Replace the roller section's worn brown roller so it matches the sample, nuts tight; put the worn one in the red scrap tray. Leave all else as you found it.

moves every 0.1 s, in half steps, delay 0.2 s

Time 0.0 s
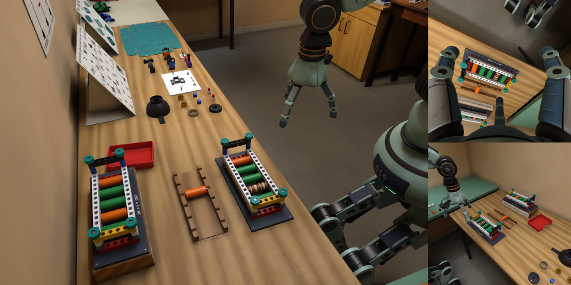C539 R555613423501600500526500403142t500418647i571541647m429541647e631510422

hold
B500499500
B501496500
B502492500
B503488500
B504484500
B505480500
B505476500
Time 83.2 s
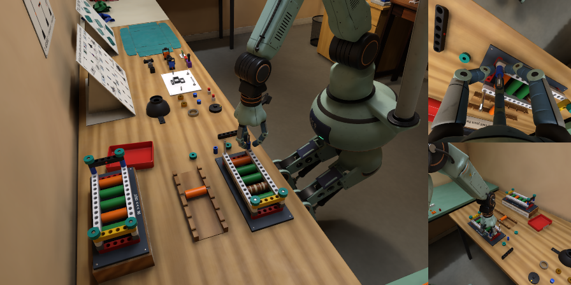C539 R523652438501600501532501405018t500483646i516509647m486508647e567524473

Rt500502500i495498500m501499499
Ri498499499m503498498
Rt500506496i492495495m510494494
Rt500511494i487492492m516491491
Rt500510495i489493493m514492492
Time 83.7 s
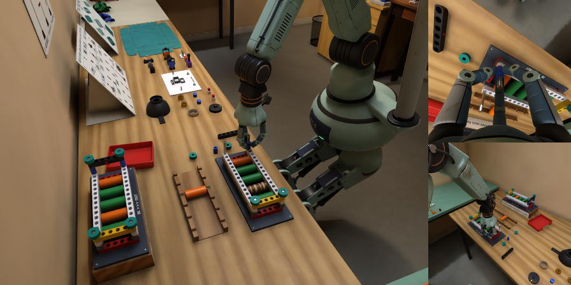C539 R523652438500600501532501405011t500486647i512507648m488507648e567524472

hold
Rm513493493
Ri489494494
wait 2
R500486500
R500470500
R500460500
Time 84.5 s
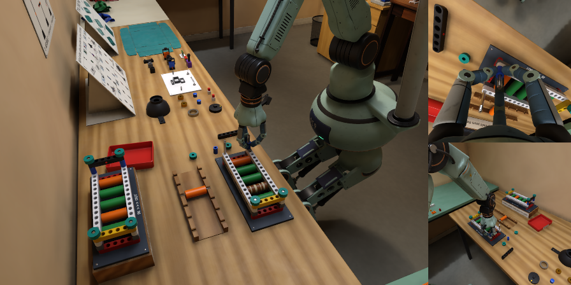C539 R523652438500600501532501405009t500487646i511506646m489506647e567524472

R500458500
R500458500
R500458500
R500458500500502500500
R501464503500508500500
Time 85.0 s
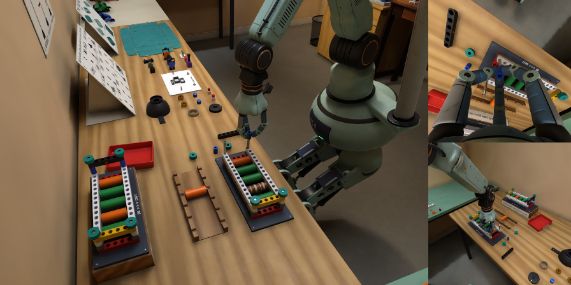C539 R523641438500600501532501405009t500487646i511506646m489506647e572520476

R499478511500534500500
R498492520500560500500
R500506525498580499500i488494493
R499518530500594500500t500511495i486493492m515492491
R500526532500598500500t500512494i485492491m517491490
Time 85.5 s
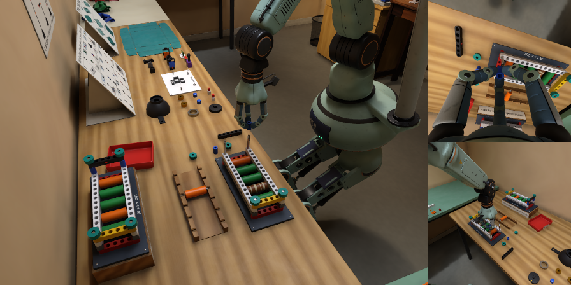C539 R523635441500600500500500400009t500487646i511506646m489506647e576517480

R501532531500598500500i484491490m517490489
R499536530500598500500t500512494
R499540530500596500500
R501546531500594500500
R499552530500592500500
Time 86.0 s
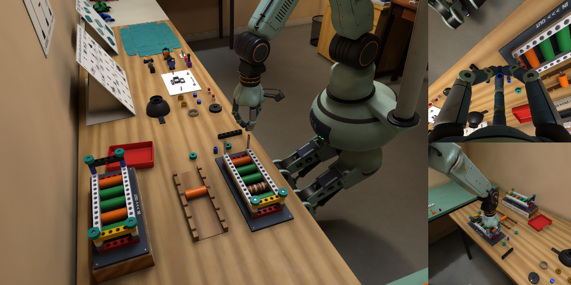C539 R523643449500600500420500439008t500488646i511506646m489505647e574518480

R499558527500584500500
R501564523500574500500
R500562516500550500500
R502554508500526500500
R501536503t500510495i487492492m515493492
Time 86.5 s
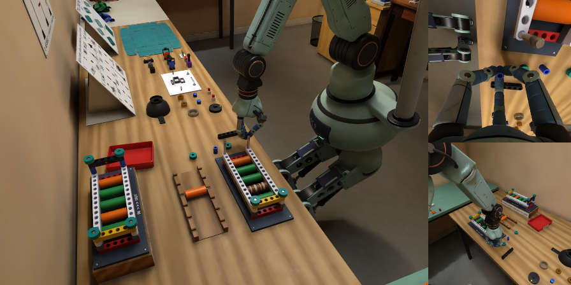C539 R523659456501600500401501512008t500488646i511507646m489505647e565523478

R500520500t500509495i488493493m514494492
R500508500t500509496i489493494m513494493
hold
hold
Rt500504498i494497497m507497497
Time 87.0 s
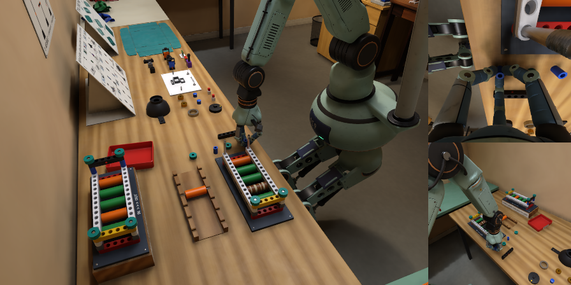C539 R523665457501600500402501519009t500488646i512506646m490506647e559528476

R500498500t500500499i499500500m500499500
R500496500t500498500i502501500m498501500
R500496500t500496500i503502500m497502500
Rt500491500i508505499m491506499
Rt500491500
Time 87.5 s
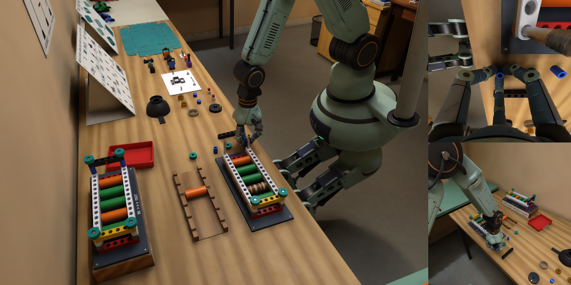C539 R523665457501600500402501519012t500486646i513507647m488506647e560527476

Rt500494500i505503500m494504500
Rt500498500
R500496500t500494500i505503500m495503500
R500482500t500494500i506503500m494503500
R500464500500502500500
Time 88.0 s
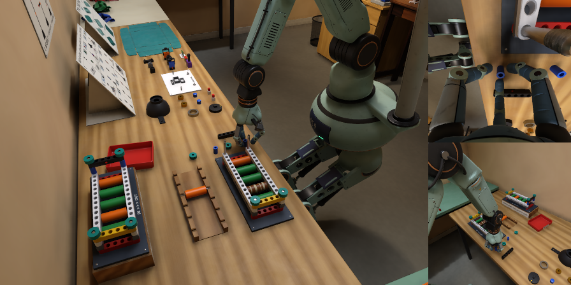C539 R523665457501600500402501518030t500477646i520511646m480512647e560527476

R499444497
R499428490500506500500t500499500m499501500
R500420468500520500500
R500418443500534500500
R498434423500546500500
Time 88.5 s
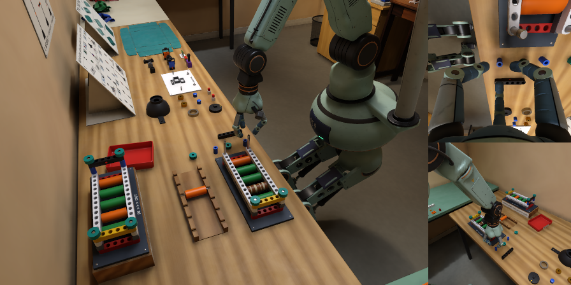C539 R523651455500600500403500523042t500471646i526514646m474515647e568521480

R498450411500554500500
R498466402501558498500
R499476401499560497500
R498486398498562499500
R499494401499562502500
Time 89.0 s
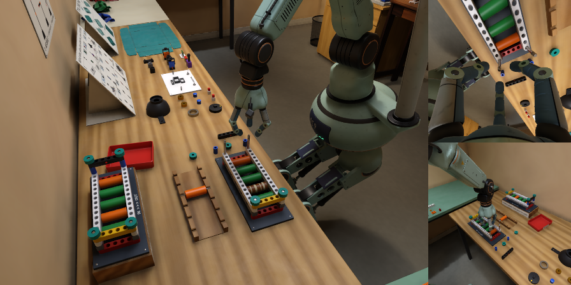C539 R522636432500600501424500565043t500471646i526514646m474515647e574519477

R499498401499562502500
R499500401498562499500
R499506401498560499500
R499510401497560501500
R500514403499560502500
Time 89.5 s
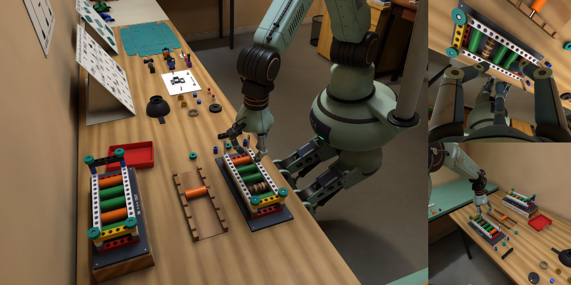C539 R522634405501600501473499596043t500471646i526514646m474515647e569526463

R500518408499558502500
R499520426497548501500
R499520444497536501500
R499524469498520499500
R501526489500506500500
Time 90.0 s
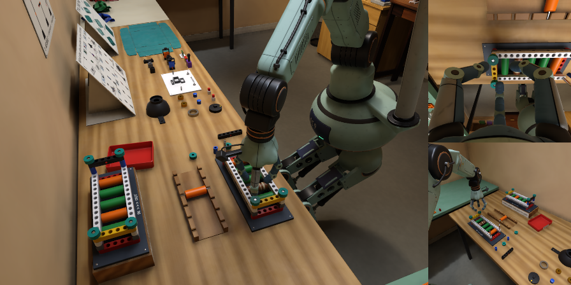C539 R522639381500600501523499597043t500471646i526514646m474515647e565539447

R500516500
hold
hold
hold
hold
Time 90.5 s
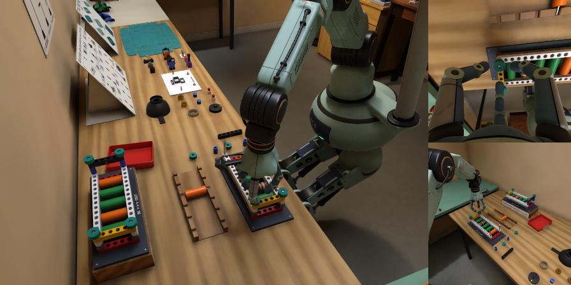C539 R522643379500600501528499596043t500471646i526514646m474515647e564542443

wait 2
R500512500t500505500i496498500m505497500
R498524499
R498528499t500505500
R500526500t500505500i496498500m505497500
R500520500t500505500i496498500m505497500
R500510500t500505500i496498500m505497500
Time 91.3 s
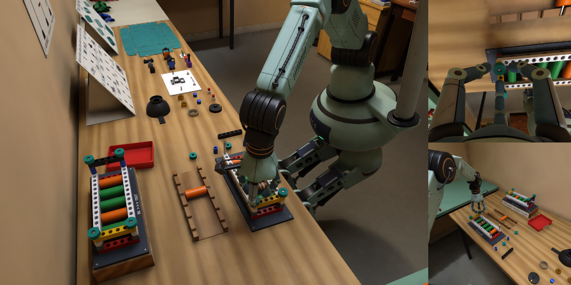C539 R521647379500600501528499596034t500475646i522513646m479512647e563544442

R500504500t500505500i496498500m505497499
Rt500505500i496498500m501499499
Rt500499500i496498500
Ri496498500
Rt500504498i497498498m504497498
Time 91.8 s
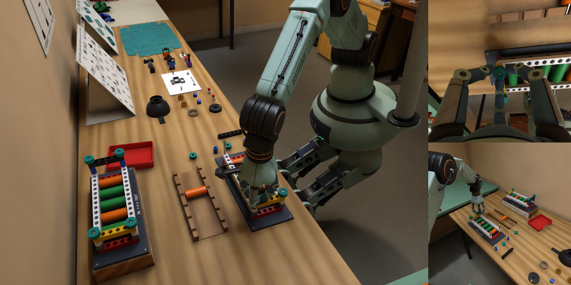C539 R522649379500600501528499596023t500481647i517510646m483510647e562545442

Rt500512496i491494495m512493495
Rt500512496i489494494m513493494
Rt500512495i487493493m514492493
Rt500512494i486492492m515492492
hold
Rt500512495
Rt500512494i486491492m516492492
R499500502500498500500
R500500500500484500500t500514493i484490490m518491490
R500498500500464500500t500516492i482489489m520490489
R500498500500430500500t500514494i484490491m518491491
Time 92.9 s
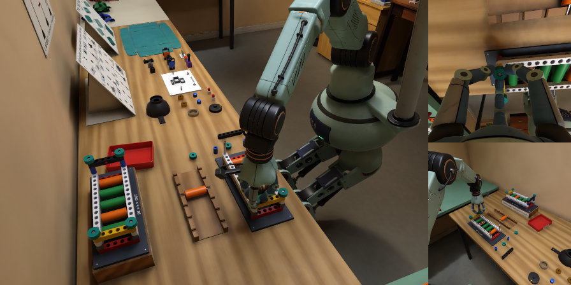C539 R521650379500600501528499596019t500483646i515509646m484509646e562545442

R499498502500400500500t500511495i487492493m515493493
R499498502500388500500t500512495i486491493m516493492
R500500500500388500500t500514493i484490491m518492490
R500500500500386500500t500516492i482489489m520491488
R500500500500384500500i481489489m521490488
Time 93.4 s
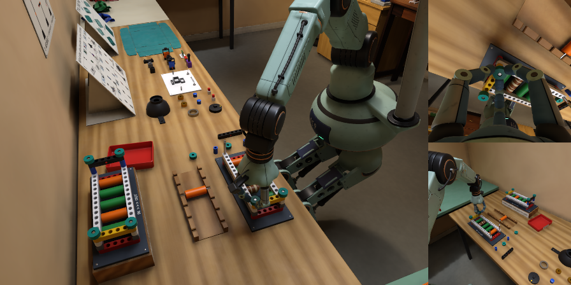C539 R522649379500600501458499591019t500483646i515509646m484509646e562545442

R500498500500386500500t500516492i481489488m521491488
R500498500500386500500
R498500499500386500500
R498498499500386500500
R500498500500386500500
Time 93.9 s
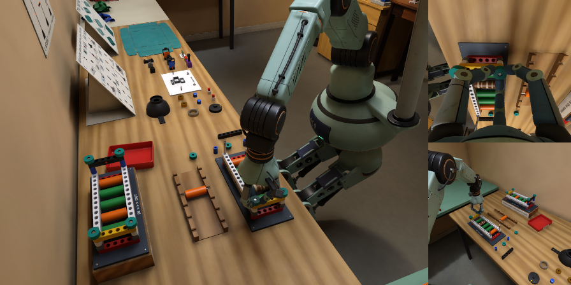C539 R522649379500600501400500507018t500483646i515509646m485509646e562545442

R500498500500386500500
R500498500500386500500
R500500500500386500500
R500500500500388500500
R500498500502386501500
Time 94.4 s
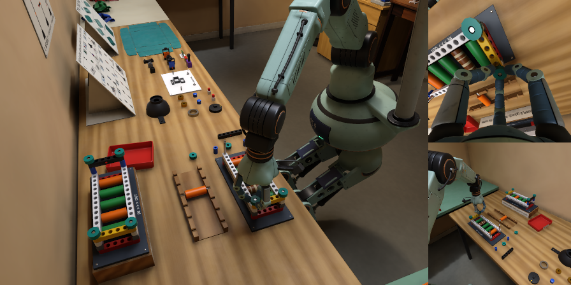C539 R522649379500600500448500415018t500483646i515509646m485509646e562545442

R500498500502384501500
R501498498500386500500
R500498500500386500500
R500498500500386500500
R500498500500386500500i481489489m522492488
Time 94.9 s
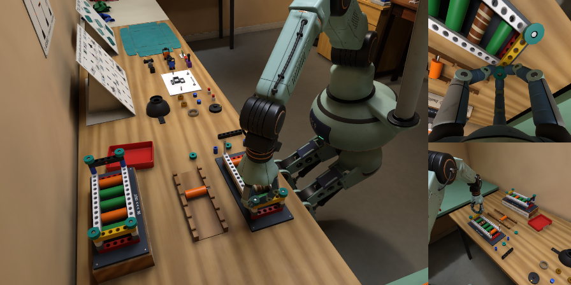C539 R521649379500600500550500413018t500483646i515509646m485509646e562545442

R500498500500386500500
R502498501500384500500
R502498501500386500500
R502498501500386500500
R502498501500394500500
